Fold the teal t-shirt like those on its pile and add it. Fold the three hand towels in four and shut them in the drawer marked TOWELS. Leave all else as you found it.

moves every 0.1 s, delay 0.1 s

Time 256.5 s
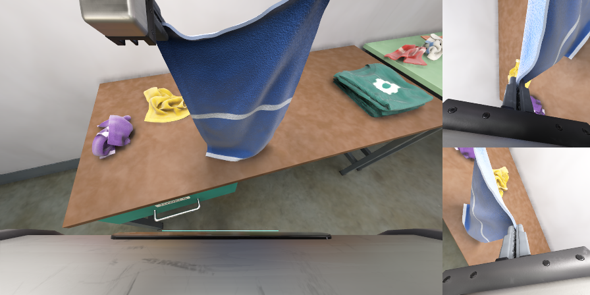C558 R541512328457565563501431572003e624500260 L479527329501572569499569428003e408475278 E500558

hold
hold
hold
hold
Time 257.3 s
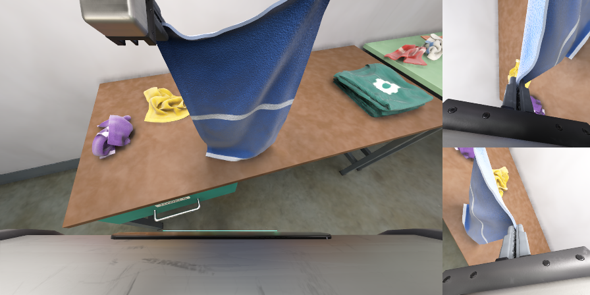C558 R541512328457565563501431572003e624500260 L479527329501572569499569428003e408475278 E500558

hold
hold
hold
hold
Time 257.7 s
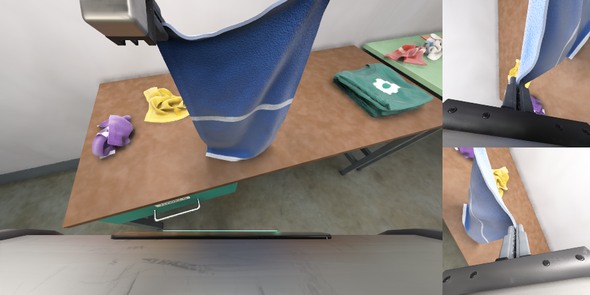C558 R541512328457565563501431572003e624500260 L479527329501572569499569428003e408475278 E500558

hold
hold
hold
hold
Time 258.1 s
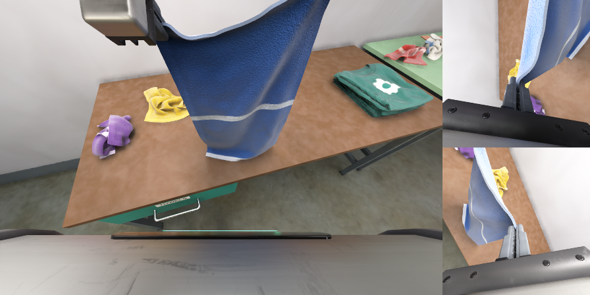C558 R541512328457565563501431572003e624500260 L479527329501572569499569428003e408475278 E500558

hold
hold
hold
hold
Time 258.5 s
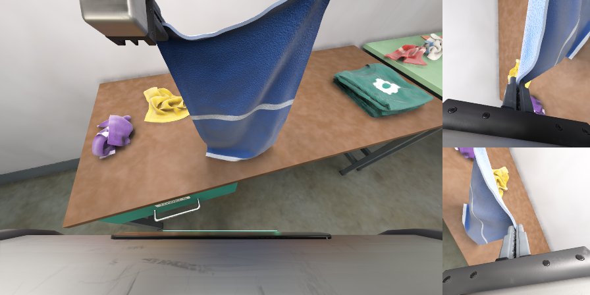C558 R541512328457565563501431572003e624500260 L479527329501572569499569428003e408475278 E500558

hold
hold
hold
hold
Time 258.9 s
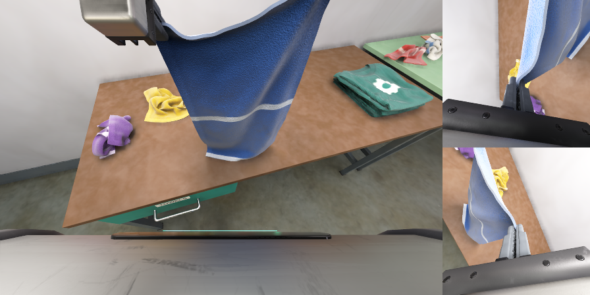C558 R541512328457565563501431572003e624500260 L479527329501572569499569428003e408475278 E500558

hold
hold
hold
hold
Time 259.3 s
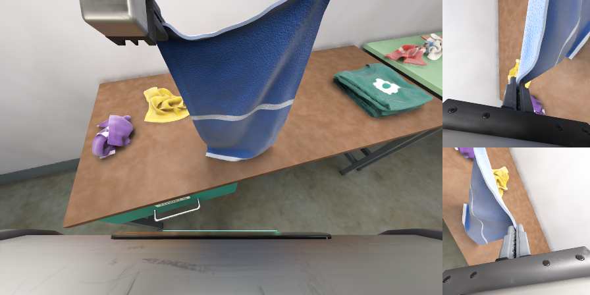C558 R541512328457565563501431572003e624500260 L479527329501572569499569428003e408475278 E500558

R500499500 L500499500
R499494499501500501500 L498495498
R497488497 L497490497501500500500
R496485495 L496487496
R496485495500499501500 L496487496501500501500
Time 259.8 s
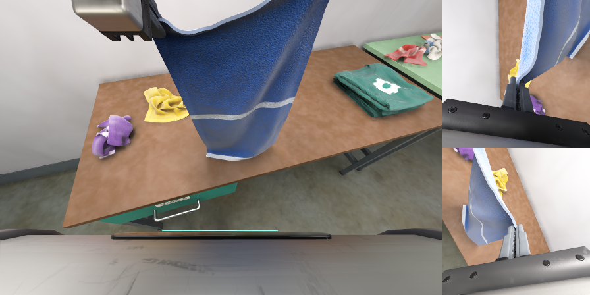C558 R541509328457564563501430572003e624499260 L478525328501572569499569428003e407475277 E500558

R496485496 L496487496
R497486496 L496488496
R498491497 L497492497
R499496499
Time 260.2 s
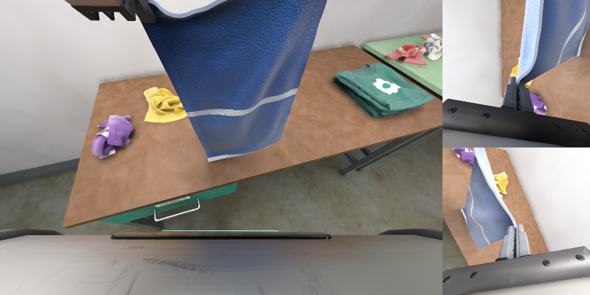C558 R539503326456564563501431572003e622496261 L476520327501572570499570428003e405475274 E500558

hold
hold
hold
L500500500
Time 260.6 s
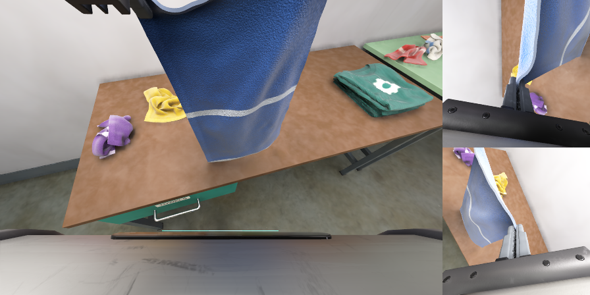C558 R539502326456564563501431572003e622496261 L476519326501572570499570428003e405475274 E500558

hold
hold
hold
hold
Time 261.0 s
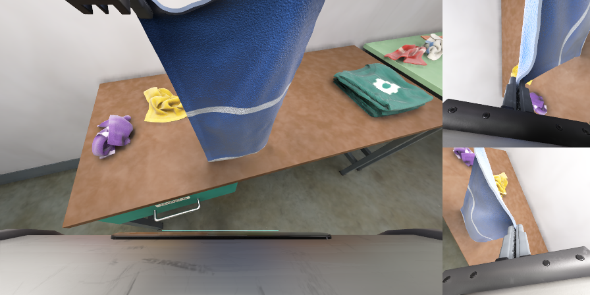C558 R539502326456564563501431572003e622496261 L476519326501572570499570428003e405475274 E500558

R500500500
hold
hold
hold
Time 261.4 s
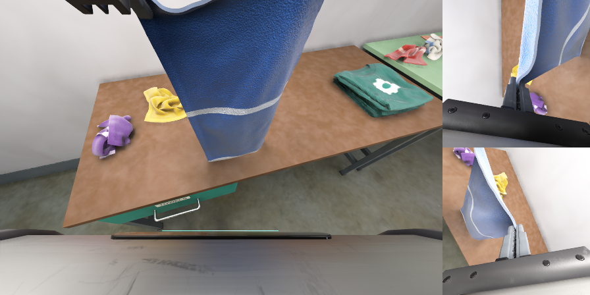C558 R539502326456564563501431572003e622496261 L476519326501572570499570428003e405475274 E500558

hold
hold
hold
hold
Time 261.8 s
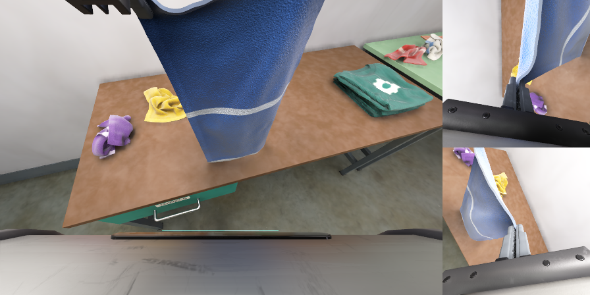C558 R539502326456564563501431572003e622496261 L476519326501572570499570428003e405475274 E500558

hold
hold
hold
hold
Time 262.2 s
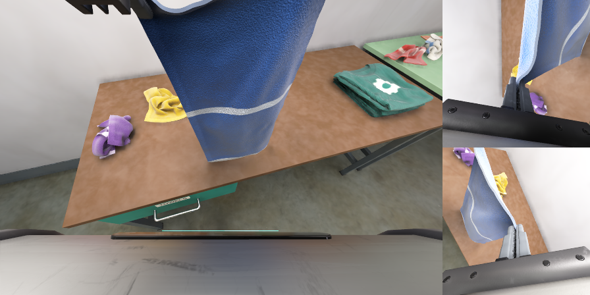C558 R539502326456564563501431572003e622496261 L476519326501572570499570428003e405475274 E500558

hold
hold
hold
hold
